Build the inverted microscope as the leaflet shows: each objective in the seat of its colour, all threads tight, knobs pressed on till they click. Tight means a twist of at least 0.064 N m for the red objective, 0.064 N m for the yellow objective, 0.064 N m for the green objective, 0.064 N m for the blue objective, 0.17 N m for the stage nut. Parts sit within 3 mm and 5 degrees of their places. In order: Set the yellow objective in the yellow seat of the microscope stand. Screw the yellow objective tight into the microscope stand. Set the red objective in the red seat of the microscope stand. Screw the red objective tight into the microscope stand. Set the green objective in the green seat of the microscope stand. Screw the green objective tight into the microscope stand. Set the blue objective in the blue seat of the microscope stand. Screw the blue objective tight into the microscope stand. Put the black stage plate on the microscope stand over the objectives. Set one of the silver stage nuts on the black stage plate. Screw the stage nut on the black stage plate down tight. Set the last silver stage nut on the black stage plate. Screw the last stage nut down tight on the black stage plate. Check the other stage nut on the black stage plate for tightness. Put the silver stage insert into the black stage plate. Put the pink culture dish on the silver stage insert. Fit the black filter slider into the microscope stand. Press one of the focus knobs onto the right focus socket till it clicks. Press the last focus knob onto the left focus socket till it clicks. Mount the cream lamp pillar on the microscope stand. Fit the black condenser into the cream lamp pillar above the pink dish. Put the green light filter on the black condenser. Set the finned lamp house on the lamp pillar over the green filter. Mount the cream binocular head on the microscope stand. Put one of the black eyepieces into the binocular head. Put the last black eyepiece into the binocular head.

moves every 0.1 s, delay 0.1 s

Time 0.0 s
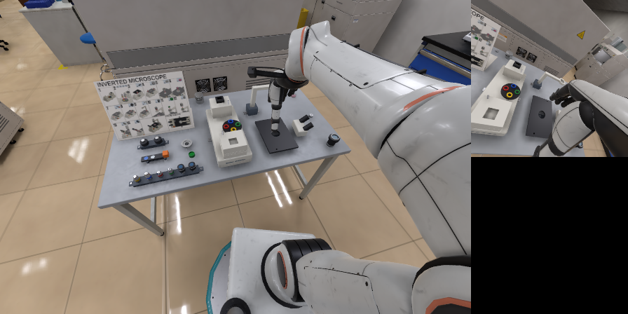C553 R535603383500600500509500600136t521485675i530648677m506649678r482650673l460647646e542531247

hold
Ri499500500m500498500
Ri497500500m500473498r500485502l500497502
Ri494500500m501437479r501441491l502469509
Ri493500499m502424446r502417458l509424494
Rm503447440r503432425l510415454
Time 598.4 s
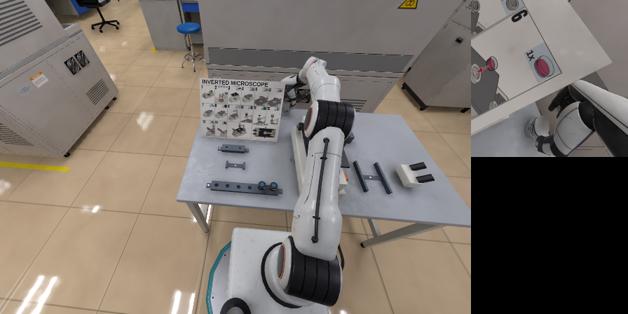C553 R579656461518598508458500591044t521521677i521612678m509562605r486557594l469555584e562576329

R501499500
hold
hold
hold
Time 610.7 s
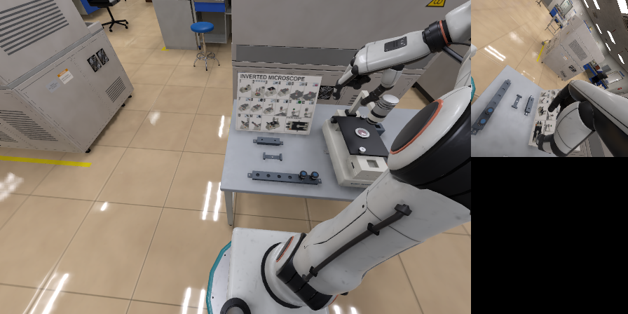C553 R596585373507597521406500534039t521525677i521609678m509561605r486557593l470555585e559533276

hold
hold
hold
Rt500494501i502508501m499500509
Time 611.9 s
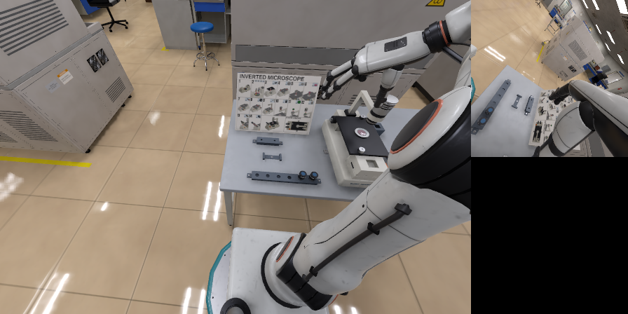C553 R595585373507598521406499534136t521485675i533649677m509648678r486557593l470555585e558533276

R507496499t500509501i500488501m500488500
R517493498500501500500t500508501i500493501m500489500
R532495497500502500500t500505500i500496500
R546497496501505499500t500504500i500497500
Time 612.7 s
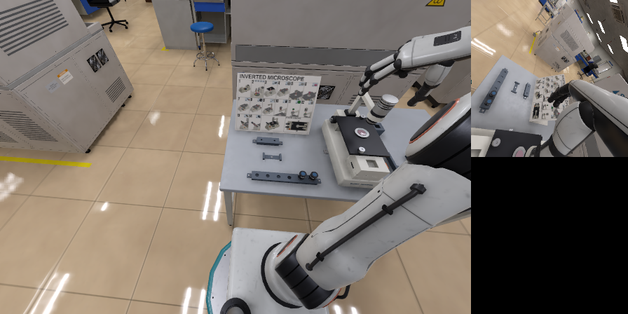C553 R625580372510597522412498548118t521496677i533638678m509635678r486557593l470555585e570537282

R559485496504522495500t500499500i501500500m500501500r500500499l501500500
R559491496505523495500t500497499i500501499r500500501
R559499496505523494500t500495499i500502499
R559508496504523494500
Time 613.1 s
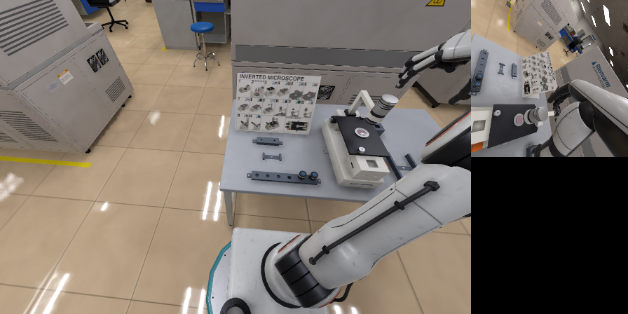C553 R655576370523595521436499576115t521498677i533635678m509635678r486557593l470555585e581542282

R556519497504522494500
R553528498503521493500
R548535498503520493500
R545541499503518494500
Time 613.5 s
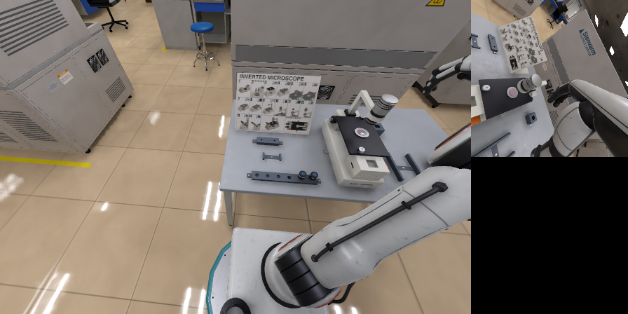C553 R678587369535593514463500593116t521498677i533635678m509635678r486557594l470555585e585544282

R542545498502517494500
R539546498501516494500
R537547499501515494500
R537549499501515494500
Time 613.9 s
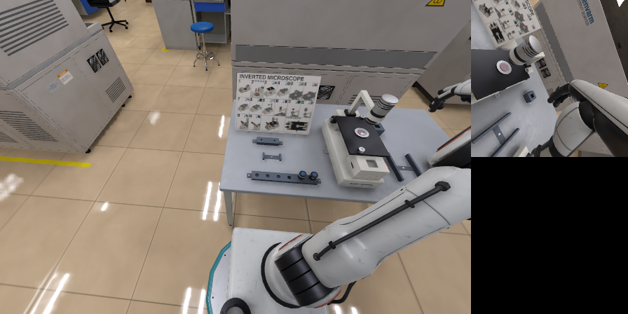C553 R697608369542591505486501599116t521498677i533635678m509635678r486557594l470555585e589547284

R537549499501514494500
R537549499501513495500
R537548499501511495500
R538547498501509495500
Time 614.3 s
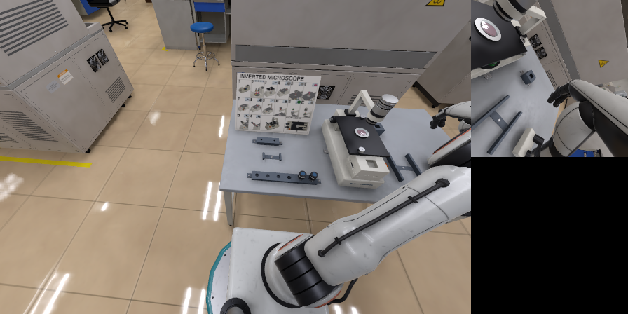C553 R714629368546589497506501600116t521498677i533635678m509635678r486557594l470555585e597555288

R538544498500507496500
R536538498500505497500
R529529499
R521521499501501498500
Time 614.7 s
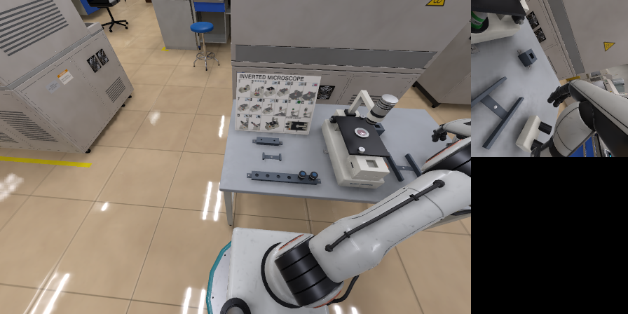C553 R729646367547588493513501599116t521498677i533635678m509635678r486557594l470555585e608569292

R512512499
R506507499
R503503499
R501502499
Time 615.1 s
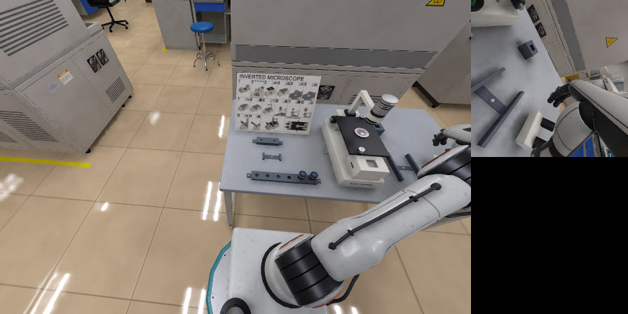C553 R733650367548587493514500599116t521498677i533635678m509635678r486557594l470555585e611574292

hold
R499499500
hold
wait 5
R498498499
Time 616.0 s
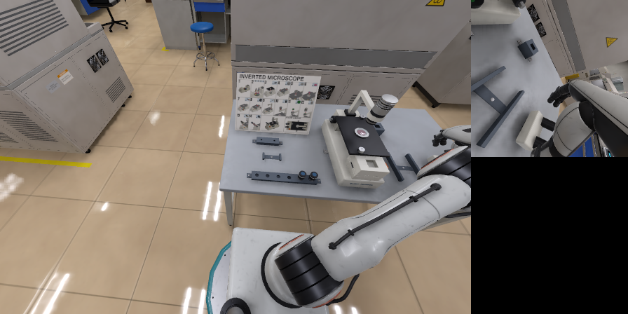C553 R734651367549587493514500599116t521498677i533635678m509635678r486557594l470555585e611574292

hold
R499498500
hold
hold
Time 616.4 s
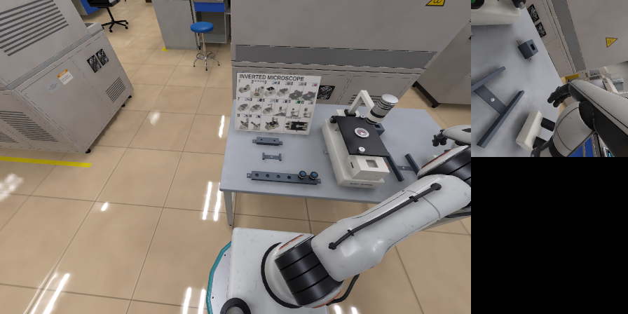C553 R733651367549587493514500599116t521498677i533635678m509635678r486557594l470555585e611574293

R502504498
R505510498500500499500
R509517497500499499500
R511520497
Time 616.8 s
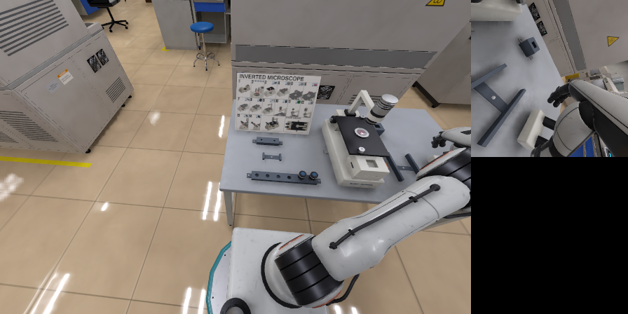C553 R736655367549587493513500599116t521498677i533635678m509635678r486557594l470555585e613577293

R512523497
R512522498
R511518498
R508514498
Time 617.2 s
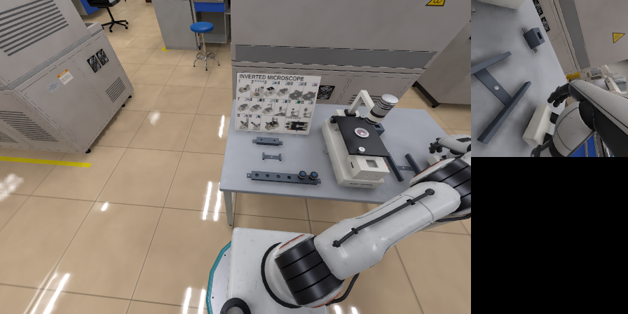C553 R741665366549587493513500599116t521498677i533635678m509635678r486557594l470555585e618588293

R504507498
hold
hold
R499498500t500501500i500498500m500499500
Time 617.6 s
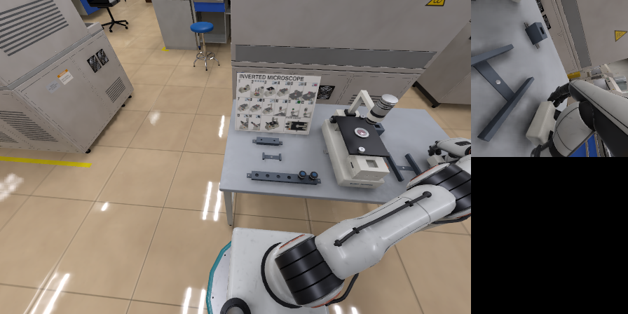C553 R743667365549587493513500599116t521498677i533635678m509635678r486557594l470555585e619590293

Rt500505500i500494500m500495500
Ri500494500
Rt500505500i500494500m500495500
Rt500505500i500494500m500495500
Rt500505500i500494500m500495500
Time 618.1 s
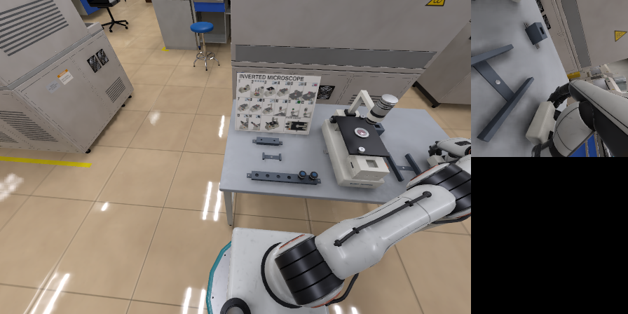C553 R743667366550587493513500599105t521503677i533628678m509630678r486557594l470555585e619590294

Rt500505500i500494500m500495500
Rt500499500i500499500m500495500
Rt500502500i500498500m500499500
Rt500516500i500491500m500494499r500500498l500500498
Rt501531499i499485500m500488499r500500496l500500496
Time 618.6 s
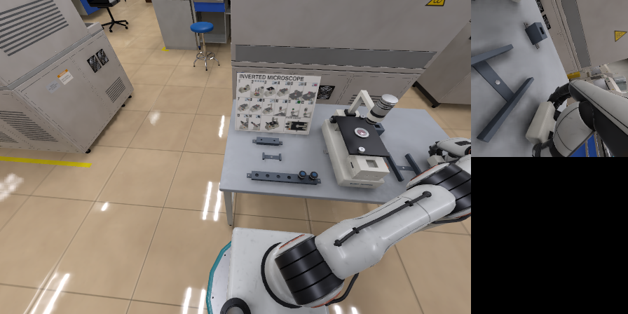C553 R743667366550587493513500599096t521507677i534624678m509624678r486557593l470555584e619590294

Rt502538497i499481500m500483498r500500496l501500496
Rr500500496l501501496
Rt502538496i499480499m499482497r500500496l501501496
Rr500501496
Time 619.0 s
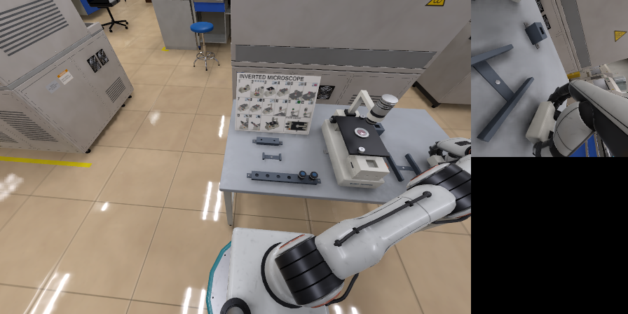C553 R743667366550587494513500599094t521508677i534623678m509624678r486557587l470556579e619590294

Rr500501496l500501497
Rr499501496l500501497
hold
R498493499r499501497l500501497
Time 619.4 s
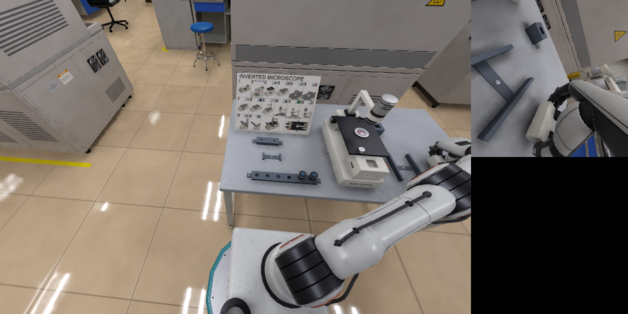C553 R743667366549587493513500599093t521508677i534623678m509624678r486558583l470558575e619590294

R496484499
R488471498500501499500
R477460497500504499500i498480499r500502498l500501499
R468454496500507500500
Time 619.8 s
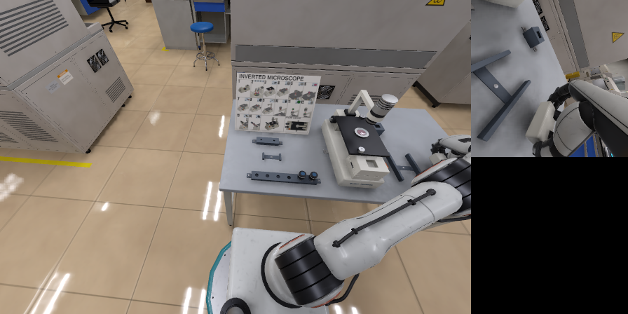C553 R737658365550586492515500599093t522508677i534623678m509623678r486559580l469559573e614578292

R463452496500510500500
R462454496500513500500
R464457497499515501500
R468461497499516501500
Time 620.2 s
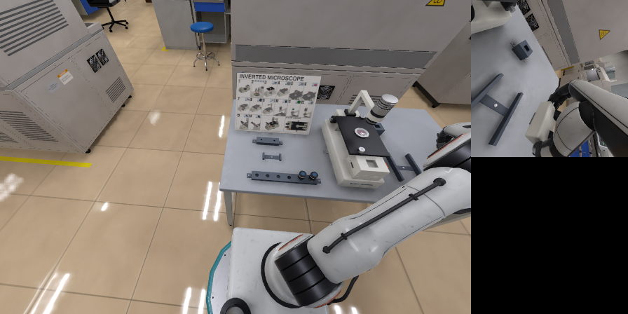C553 R724642363548586486530499595093t522508677i533623678m509623678r486560579l469559572e602561290

R471464498499516500500
R470464497499517500500
R467463498499518500500
R464463497499519500500
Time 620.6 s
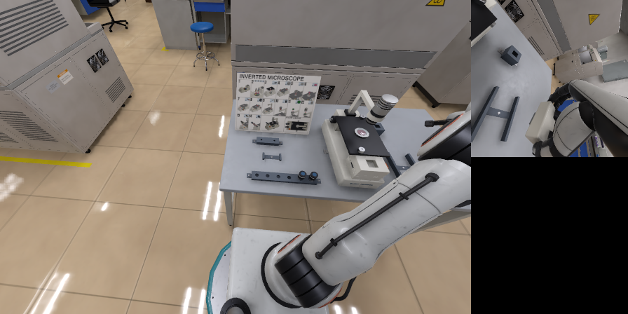C553 R709627360542587473555499583093t522508677i533623678m509623678r486560579l469559572e585547289

R457463496499523501500
R450463495498527501500
R444468495498530500500
R441475494498531500500
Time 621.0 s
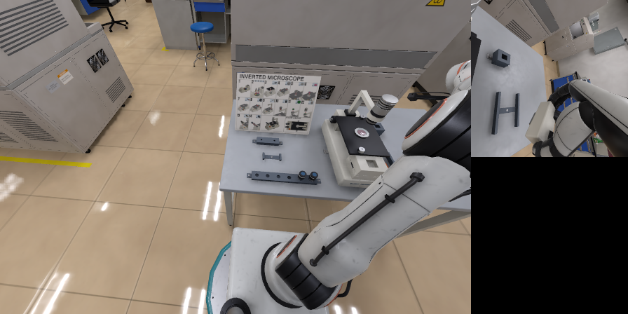C553 R688613357528587460582499557093t522508677i533623678m509623678r486560579l469559572e573540288

R440487492498532500500
R439496492498532501500t500538496m500483498r500501500
R438505492498529501500
R439512492497526501500
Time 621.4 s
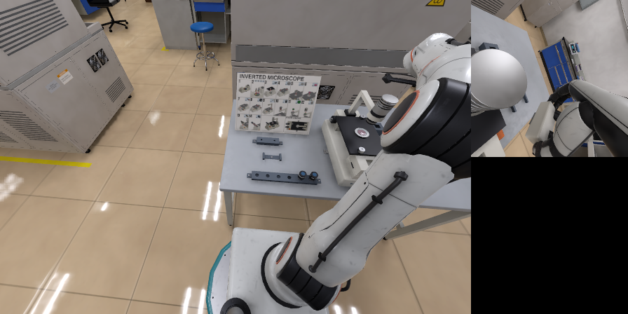C553 R665611354511588453598498520093t522508677i533623678m509623678r486560580l469559572e567539290

R447520493497520502500
R457527494498514502500
R471530495498508502500
R484529497498504502500
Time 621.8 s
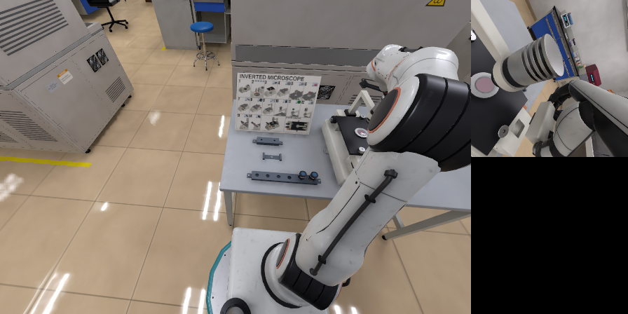C553 R642623350498587451600499493093t522508677i534623678m509623678r486561580l469559572e562539292

R493523499499502501500
R497514499
R499506499
R500503500
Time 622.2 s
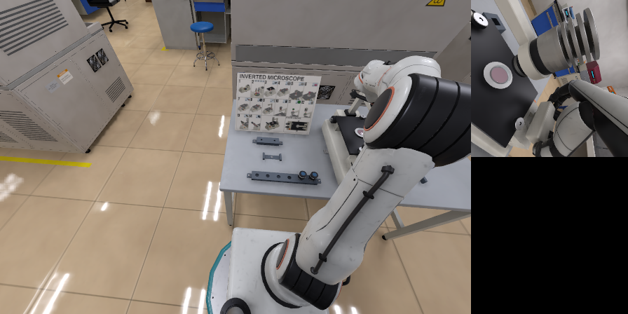C553 R640631350496587450600499492093t522508677i534623678m509623678r486561580l469559572e562540294

hold
R499498499
hold
hold
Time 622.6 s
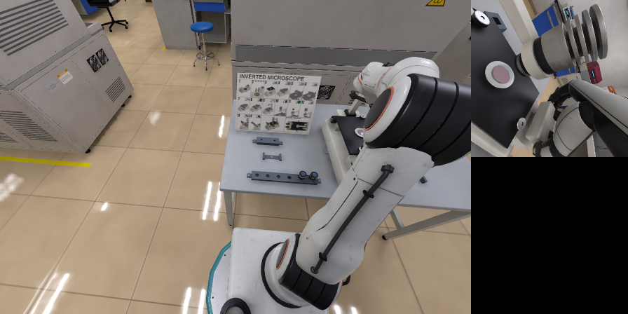C553 R640631350496587450600499492093t522508677i534623678m509623678r486561580l469559572e563540294

hold
R500498500
R500499500499501500500
R500500500
R500501501499501501500
R499502500
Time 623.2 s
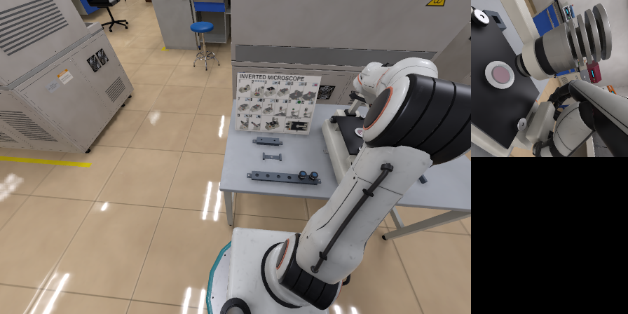C553 R640632350496586450600499491093t522508677i534623678m509623678r486561580l469559572e563540296

R499503499
R499502499
R500502500
R500503500
